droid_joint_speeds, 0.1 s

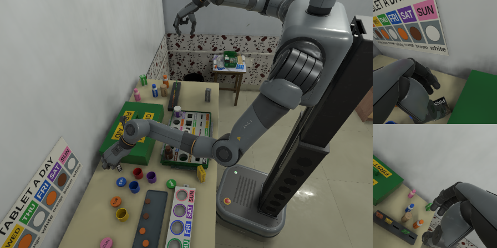R joints 39 70 -27 126 63 -77 39, 561 -201 401, 0 0 -100, 95 30 0, 44, tips 17 17 123, 26 76 124, 6 77 124, -13 40 66. L joints 17 24 -12 72 -9 -62 92, 644 414 82, 29 -12 -95, -39 -92 -1, 31, tips 17 -23 123, 26 -71 125, 6 -70 125, -13 -40 67. Torso joints 788. Base. Camera 147 749 833, 28 -63 -73, -92 -39 -2

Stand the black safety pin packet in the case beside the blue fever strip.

[-0.01, 0.01, 0.01, 0.01, 0.00, 0.00, 0.00, 0.55, 0.000, 0.000, 0.000, 0.000, 0.000, 0.000, 0.000, 0.000, 0.000, 0.000, 0.000, 0.000, 0.01, -0.04, -0.03, -0.21, -0.07, 0.19, 0.09, 0.76, 0.000, 0.000, 0.000, 0.000, 0.000, 0.000, 0.000, 0.000, 0.000, 0.000, 0.000, 0.000, 0.000, 0.000, 0.000, 0.00]
